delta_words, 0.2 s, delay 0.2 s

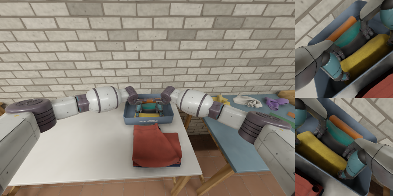R 101 649 616, 0 97 -25, -16 25 96, 63, tips 21 16 153, 30 100 154, 6 100 154. L -73 650 612, 1 97 -26, -13 -26 -96, 62, tips 21 -17 153, 30 -99 154, 6 -100 155. Base. Head 0 38. Camera 1503, 0 62 79, 100 0 0

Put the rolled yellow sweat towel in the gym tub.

R left 1 up 22 away 1 tipaway 1 open 1t500500500i500500500m500500500 L right 1 up 23 away 2 tipaway 2 open 1t500500500i500500500m500500500 B500500500
